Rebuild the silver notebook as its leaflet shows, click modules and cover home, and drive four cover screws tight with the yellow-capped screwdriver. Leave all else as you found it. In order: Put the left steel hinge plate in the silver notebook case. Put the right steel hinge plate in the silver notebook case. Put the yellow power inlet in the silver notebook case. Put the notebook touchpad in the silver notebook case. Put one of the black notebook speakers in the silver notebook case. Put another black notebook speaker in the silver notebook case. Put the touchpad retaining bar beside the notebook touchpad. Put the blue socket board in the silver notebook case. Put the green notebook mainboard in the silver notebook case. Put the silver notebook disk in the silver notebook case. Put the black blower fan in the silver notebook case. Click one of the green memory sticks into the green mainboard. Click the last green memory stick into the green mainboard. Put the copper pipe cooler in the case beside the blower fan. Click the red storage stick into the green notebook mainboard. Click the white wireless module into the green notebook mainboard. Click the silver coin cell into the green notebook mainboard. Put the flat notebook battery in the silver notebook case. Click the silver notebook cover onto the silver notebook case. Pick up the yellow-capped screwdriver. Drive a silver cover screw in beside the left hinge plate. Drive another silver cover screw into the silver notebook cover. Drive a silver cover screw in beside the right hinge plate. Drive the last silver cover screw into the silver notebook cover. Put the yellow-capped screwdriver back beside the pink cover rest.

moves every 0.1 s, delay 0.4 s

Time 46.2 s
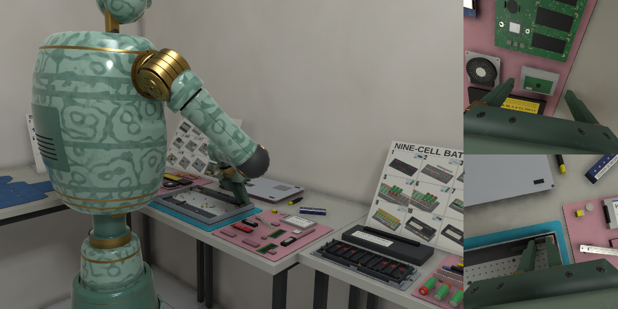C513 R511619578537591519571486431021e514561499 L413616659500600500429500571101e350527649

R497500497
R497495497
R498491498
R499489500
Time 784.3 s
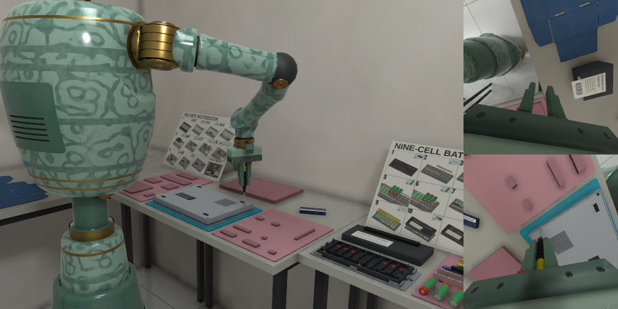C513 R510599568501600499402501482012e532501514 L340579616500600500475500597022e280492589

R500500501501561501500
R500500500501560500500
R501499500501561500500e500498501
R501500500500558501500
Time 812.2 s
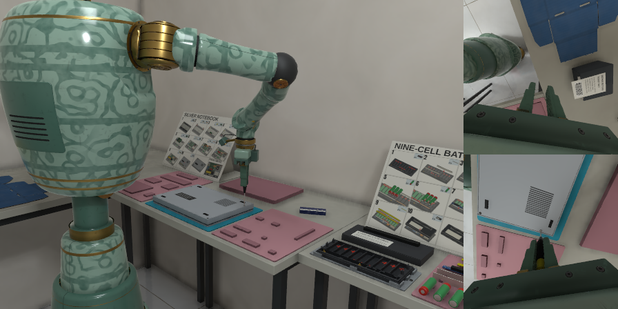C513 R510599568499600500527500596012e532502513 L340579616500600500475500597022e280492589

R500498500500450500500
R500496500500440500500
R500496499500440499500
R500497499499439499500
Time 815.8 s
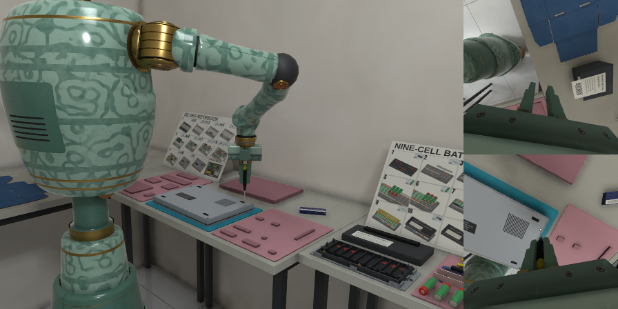C513 R511597568499600501600501490012e532502511 L340579616500600500475500597022e280492589

R500503500500476500500
R500502500500507500500
R501502499501540500500
R501502499501557501500
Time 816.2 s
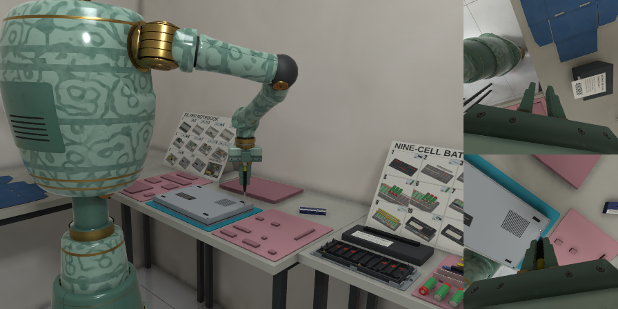C513 R511599568500600501599500514012e532502512 L340579616500600500475500597022e280492589

R501502499501562501500
R501502499500562501500
R501502499500563501500e500499502
R500502499500563500500
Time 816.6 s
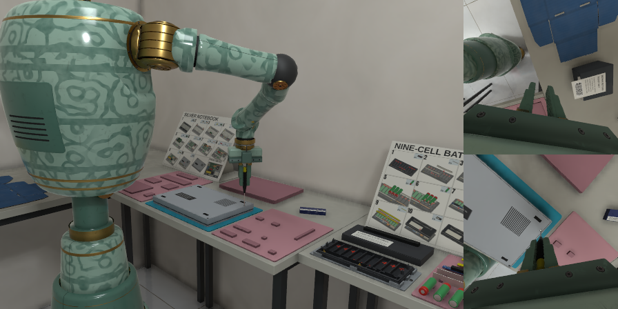C513 R511599568500600501600500492012e532503512 L340579616500600500475500597022e280492589

R500502499500562500500
R500502499500562500500
R500502499500563501500
R500502499500563500500e499500503
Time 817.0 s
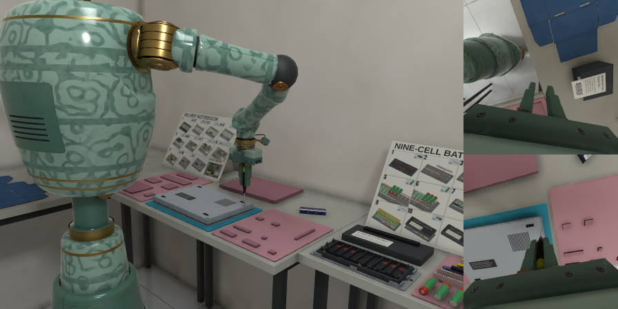C513 R511599568500600501547500412012e532502512 L340579616500600500475500597022e280492589

R499502499500559500500
R500502499500538500500
R500502499500515500500
hold
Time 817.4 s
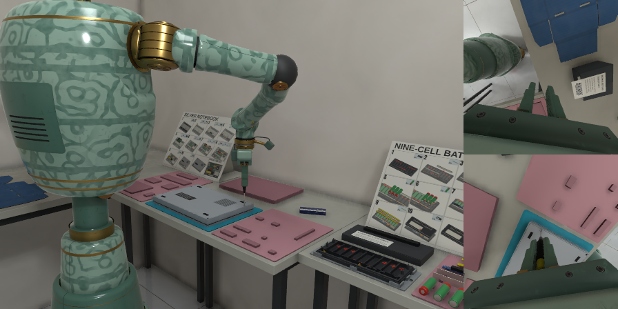C513 R511599568501600500461500408012e532503512 L340579616500600500475500597022e280492589

hold
hold
hold
hold
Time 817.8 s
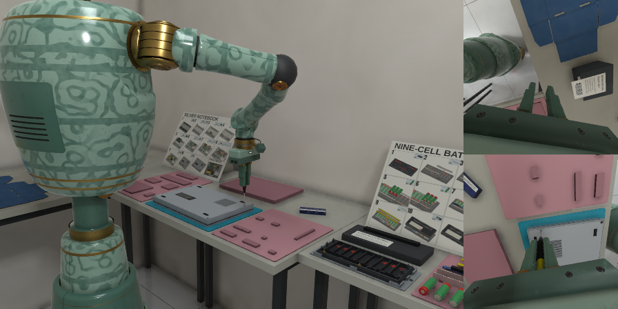C513 R511599568501600499433500425012e532503512 L340579616500600500475500597022e280492589

R500500499500477500500
R500498499500452500500
R500497500500440500500
R500496500500439500500e501496499
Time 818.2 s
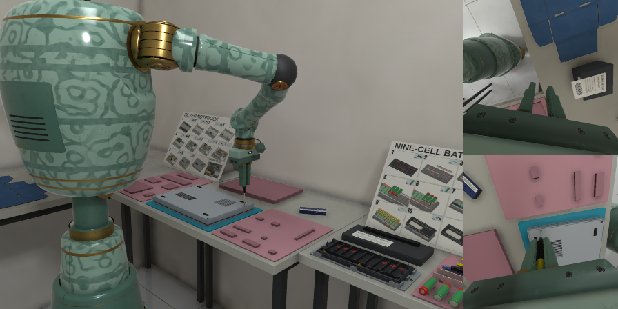C513 R511599568501600499433500425012e532503512 L340579616500600500475500597022e280492589

R500496500500439499500
R501496500500440499500
R501497500499439500500
R500498500499439500500
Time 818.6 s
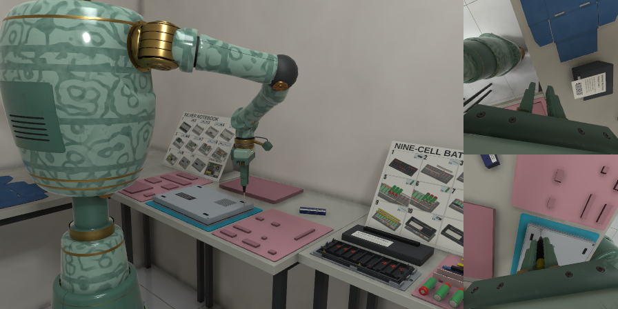C513 R511598568501600501494501400012e532502511 L340579616500600500475500597022e280492589

R500499501500440500500
R499499501500444500500e500498502
R500500500500464500500
hold
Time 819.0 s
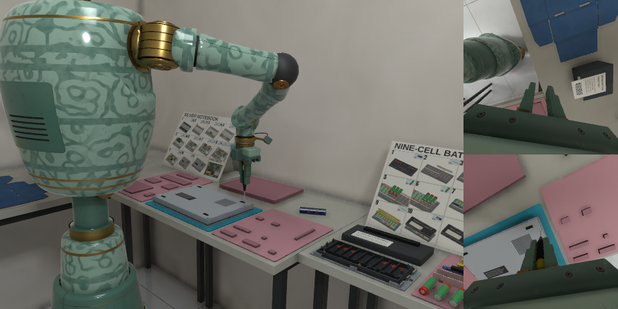C513 R511597568500600501573500432012e532502511 L340579616500600500475500597022e280492589

hold
R499499500500500500500
hold
hold
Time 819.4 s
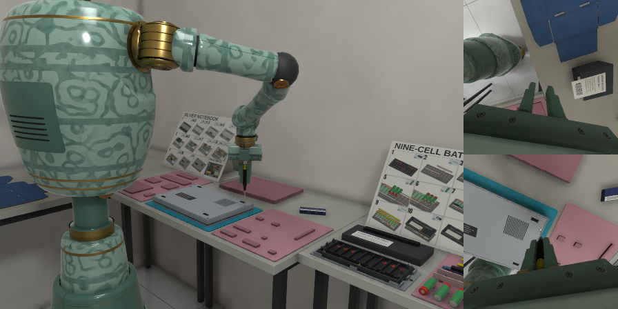C513 R511597568500600501600501490012e532501511 L340579616500600500475500597022e280492589

hold
hold
hold
R500495499
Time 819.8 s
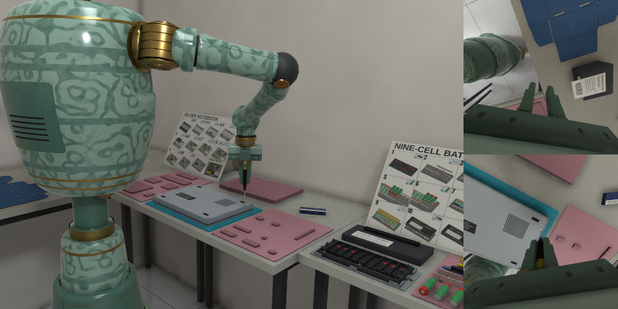C513 R511597568499600501600501490012e532501511 L340579616500600500475500597022e280492589

R500490499
R500492500
hold
R500499500
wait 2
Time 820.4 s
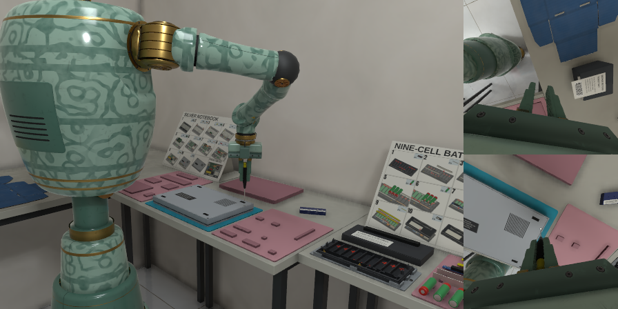C513 R511594568499600501600501490012e533500510 L340579616500600500475500597022e280492589

hold
B502499500
B507495500
B515490501
B521486501
B523484501
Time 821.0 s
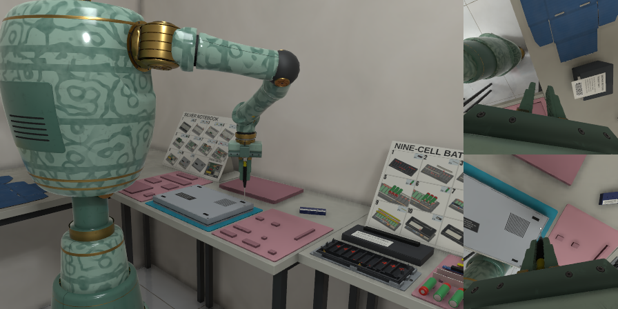C513 R511594568500600501600501490012e533500510 L340579616500600500475500597022e280492589

B521485501
B517489501
B510494501
hold
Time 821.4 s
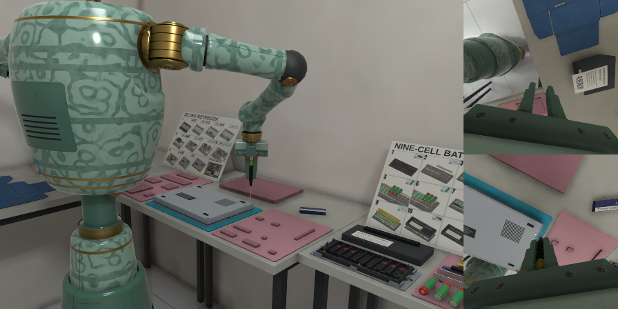C513 R519594573499600501600501491012e541500515 L348579621500600500475500597022e288492594

hold
hold
hold
hold
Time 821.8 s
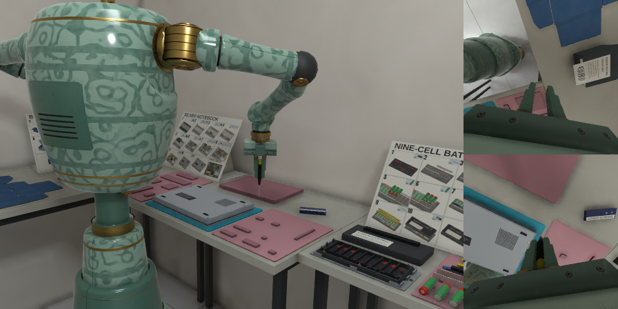C513 R524594577499600501600501491012e546500518 L353579624500600500475500597022e293492596

hold
hold
R510499499500516500500
R521500498500533500500
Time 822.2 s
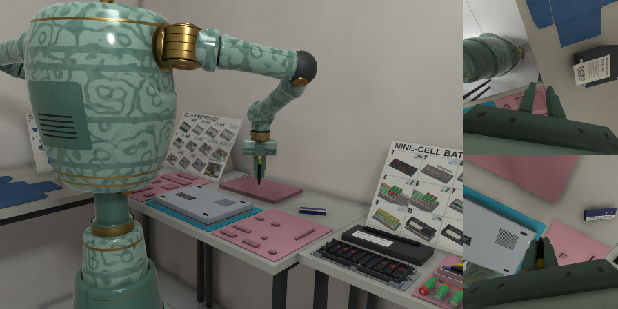C513 R524594577499600501600501491012e546500518 L353579623500600500475500597022e293492596

R529500497500545500500
R532500496501551500500
R534499496501554500500
R535499496500555500500e501496496
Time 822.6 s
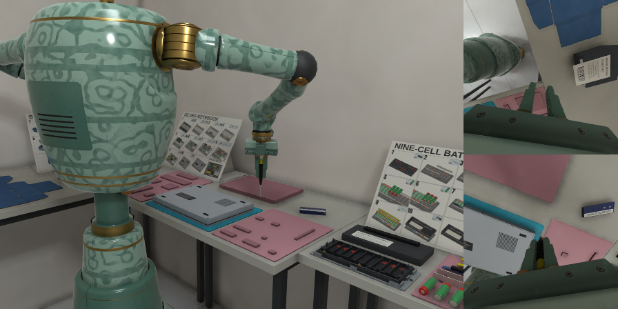C513 R528594576500600501595501468012e546500517 L353579623500600500475500597022e293492596

R535500496500556500500e501495499
R535500497500556499500
R535500496500555499500
R534499496500555500500
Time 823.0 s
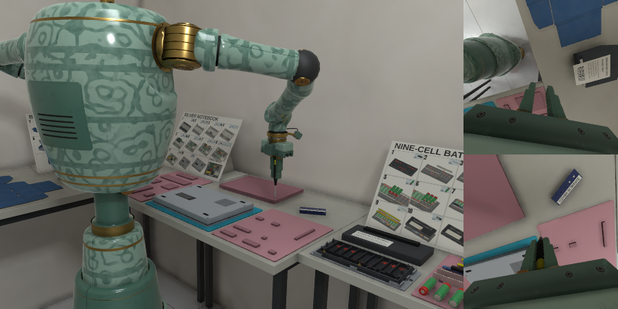C513 R542594575500600501546501411012e547499514 L353579623500600500475500597022e293492596

R534499496501555500500
R534500496500555500500e499499506
R533500496500555500500e499499510
R531501497500552499500
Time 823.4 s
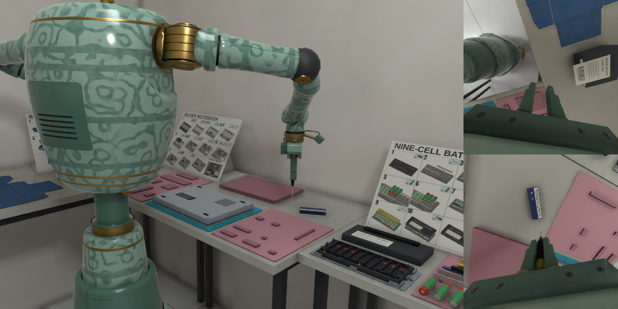C513 R557594573501600500466500406012e547499513 L353579623500600500475500597022e293492596

R523505498500538499500
R515510498500522499500
R507514499500509500500
R502514500500503500500
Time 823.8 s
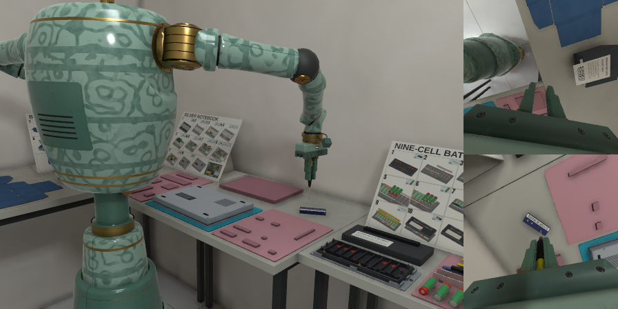C513 R571595572501600499409500458012e546499517 L353579623500600500475500597022e293492596

R500509500
hold
hold
hold
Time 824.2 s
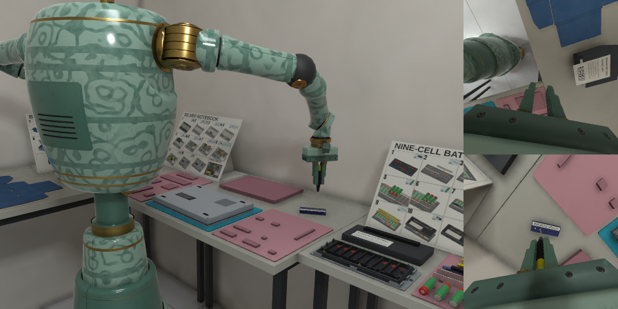C513 R575600571501600499402500478012e545503520 L353579623500600500475500597022e293492596

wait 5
R501502501
R501504502
R500504502
R500503500
R500503499
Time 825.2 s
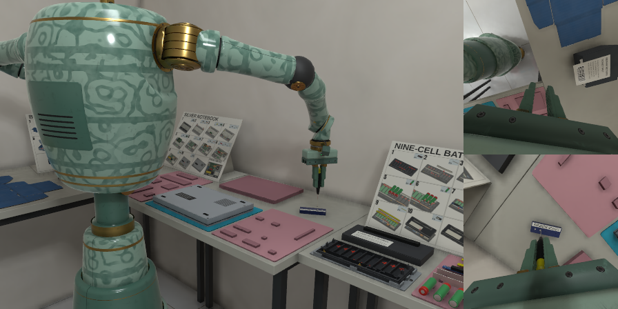C513 R575601571501600499402501478012e544504521 L353579623500600500475500597022e293492596

R500503499
R500502500
hold
hold
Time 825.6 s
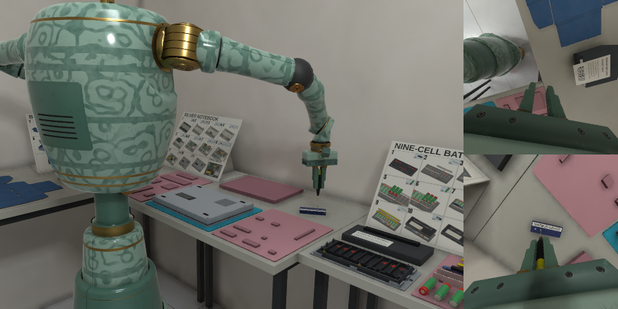C513 R575603572501600499403501478012e544505522 L353579623500600500475500597022e293492596

hold
hold
hold
hold
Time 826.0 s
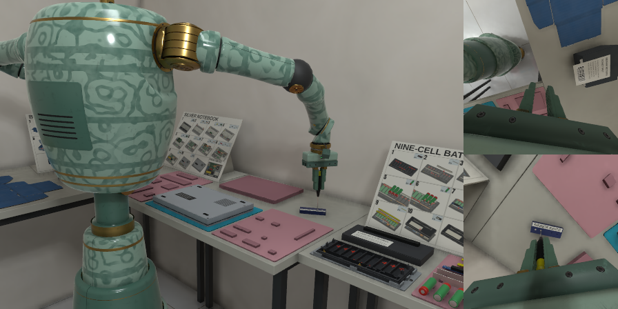C513 R575603572501600499403501478012e544505522 L353579623500600500475500597022e293492596

hold
R499499500
hold
R500498500
R500497499
hold
R500498500
R500497500
R500496500
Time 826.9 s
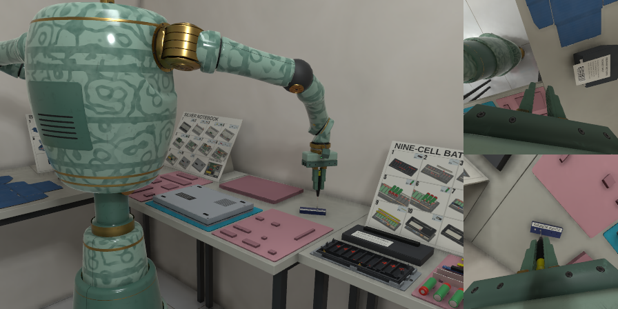C513 R575603572501600499402501478012e544505522 L353579623500600500475500597022e293492596

R500497499
hold
R500499500
hold
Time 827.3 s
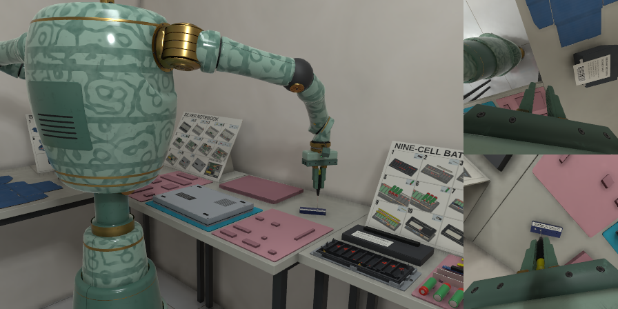C513 R575602572501600499403501478012e544504522 L353579623500600500475500597022e293492596

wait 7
R500501500
R500502500
R500503500
R500503499
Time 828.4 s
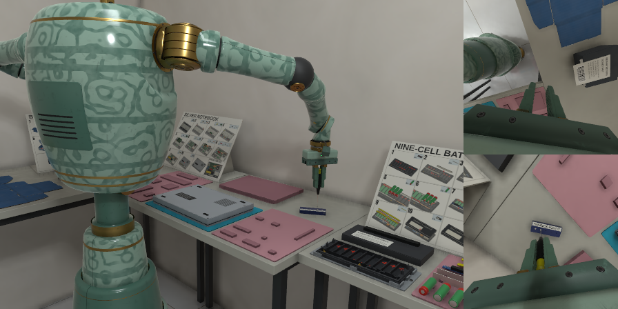C513 R575601572501600499403501478012e544504521 L353579623500600500475500597022e293492596

R499503499
R499502499
R500501500
hold
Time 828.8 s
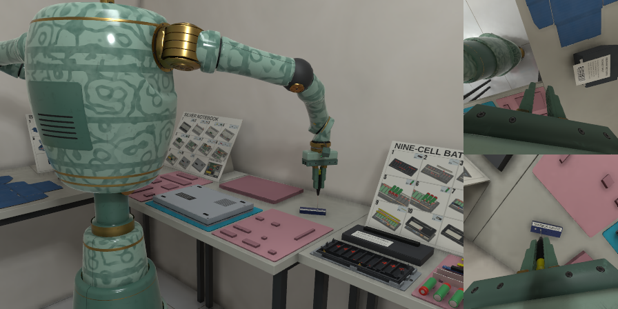C513 R575602572501600499403501478012e544505522 L353579623500600500475500597022e293492596

R500500500
hold
hold
hold
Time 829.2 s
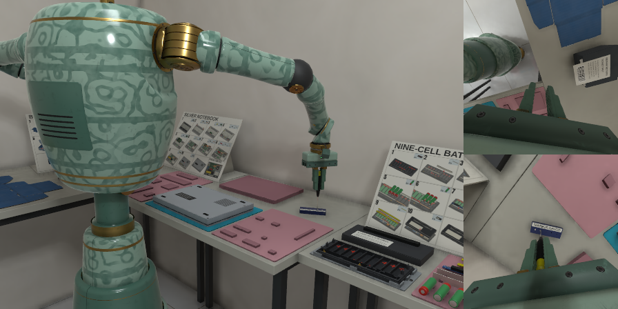C513 R575603572501600499403501478012e544506522 L353579623500600500475500597022e293492596

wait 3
R500499500
hold
R500498500
R500497499
hold
R500498500
R499497500
R499496500
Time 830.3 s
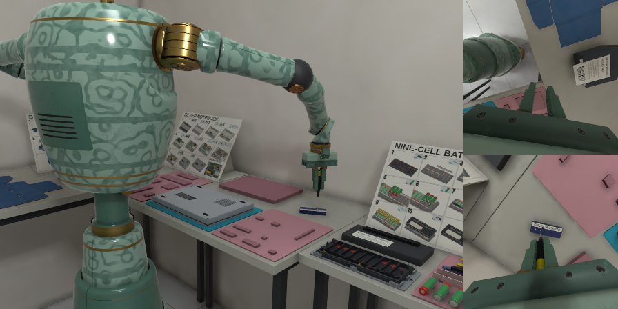C513 R575602572501600499402501478012e544505522 L353579623500600500475500597022e293492596

R500497499
hold
hold
hold
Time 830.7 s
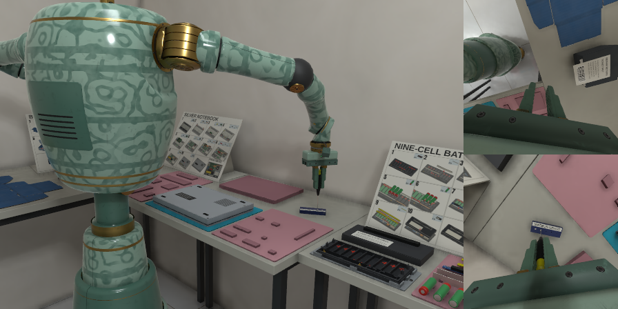C513 R575601572501600499403501478012e544504521 L353579623500600500475500597022e293492596

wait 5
R500501500501500500500
R500502500
R500503499
R500503499
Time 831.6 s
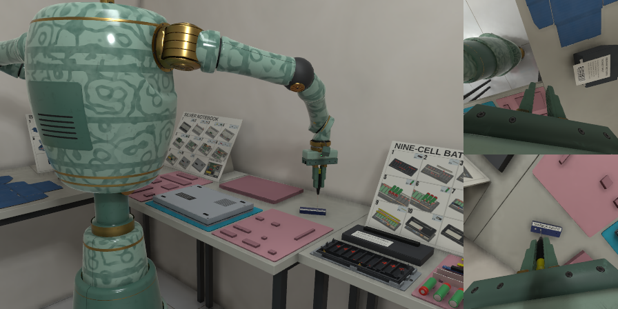C513 R575601572501600499403501478012e544504521 L353579623500600500475500597022e293492596

R500503500
R500502500
hold
hold
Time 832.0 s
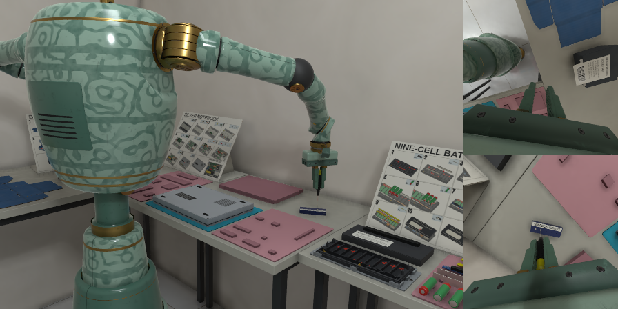C513 R575602572501600500403501478012e544505521 L353579623500600500475500597022e293492596

hold
hold
hold
hold
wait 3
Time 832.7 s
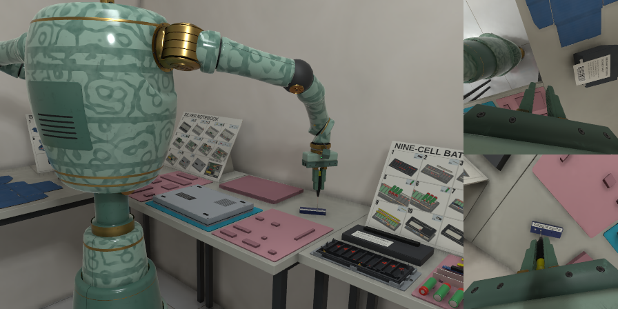C513 R575603572501600500403501478012e544506522 L353579623500600500475500597022e293492596

R500498500
hold
R500498500
R499498500
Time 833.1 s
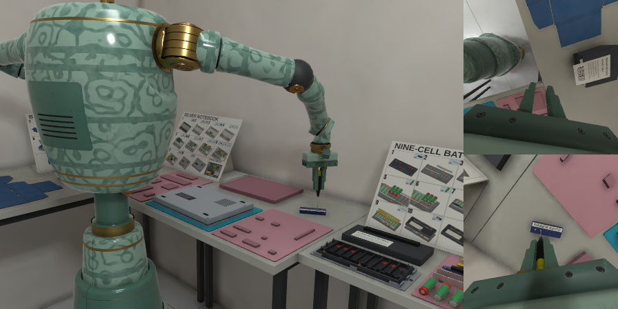C513 R575603572501600500403501478012e544506522 L353579623500600500475500597022e293492596

R499497500
R500497499
R500496499
hold
